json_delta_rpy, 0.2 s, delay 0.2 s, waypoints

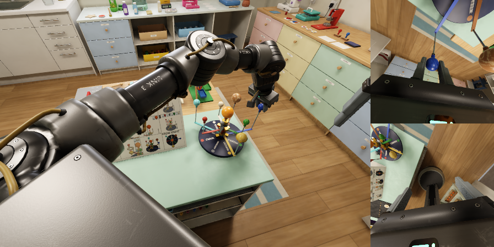R 441 -120 471, 0 0 -100, 0 -100 0, 110. L 761 92 184, 37 -14 -92, 37 93 0, 30. Base. Head 36 48. Camera 114 46 683, 54 39 -74, 59 -81 0

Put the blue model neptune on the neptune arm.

{"right": {"position": {"x": -0.5, "y": 0.0, "z": 0.3}}, "left": {"position": {"x": 0.0, "y": 0.0, "z": -6.0}, "rotation": {"roll": -0.1, "pitch": 0.0, "yaw": 0.2}, "grip": 0.18}, "base": {"forward": 0.2, "left": 0.4, "turn_left": 0.0}}
